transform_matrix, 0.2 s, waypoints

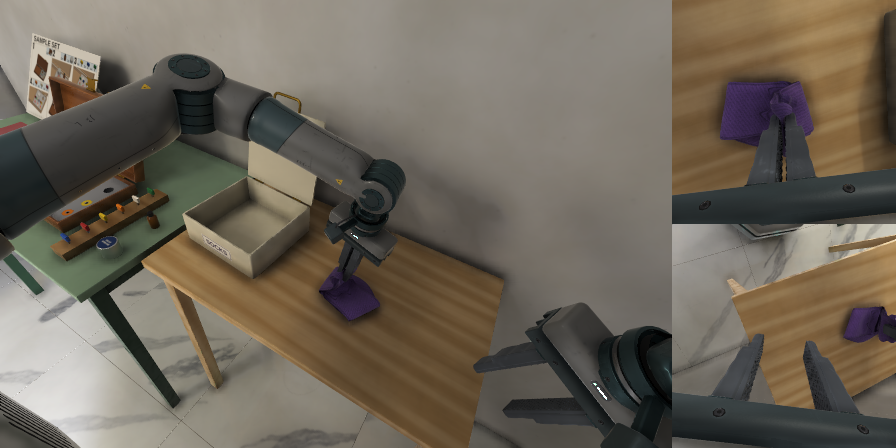R 476 -301 981, 14 32 -94, 33 88 35, 49. L 598 15 858, 2 16 -99, 7 98 17, 5. Base. Camera 193 -191 1405, 64 38 -67, 57 -82 8
right matrix: -0.935 0.326 0.137 0.476 0.353 0.880 0.318 -0.301 -0.017 0.346 -0.938 0.981; gripper: 0.049
left matrix: -0.997 0.073 0.023 0.598 0.076 0.984 0.164 0.015 -0.010 0.165 -0.986 0.858; gripper: 0.005
base: 0.000 0.000 0.000

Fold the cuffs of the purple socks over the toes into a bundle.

left matrix: -0.984 0.176 0.035 0.593 0.180 0.965 0.193 -0.021 0.000 0.196 -0.981 0.835; gripper: 0.004
